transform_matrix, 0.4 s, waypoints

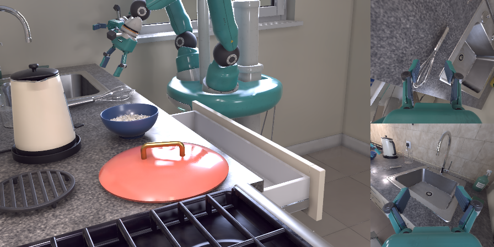R 427 -389 1116, 84 54 -7, 55 -81 20, 96. L 551 216 1044, 50 -17 -85, 48 -76 43, 56. Camera 903 1650 1339, -38 -86 -33, -91 42 -5
right matrix: -0.051 0.546 0.836 0.427 0.205 -0.814 0.543 -0.389 0.977 0.200 -0.071 1.116; gripper: 0.096
left matrix: 0.719 0.477 0.505 0.551 0.623 -0.764 -0.166 0.216 0.307 0.434 -0.847 1.044; gripper: 0.056

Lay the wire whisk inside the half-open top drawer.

right matrix: -0.052 0.546 0.836 0.426 0.205 -0.813 0.544 -0.389 0.977 0.199 -0.070 1.116
left matrix: 0.851 0.265 0.453 0.587 0.367 -0.918 -0.151 0.199 0.376 0.295 -0.878 1.024
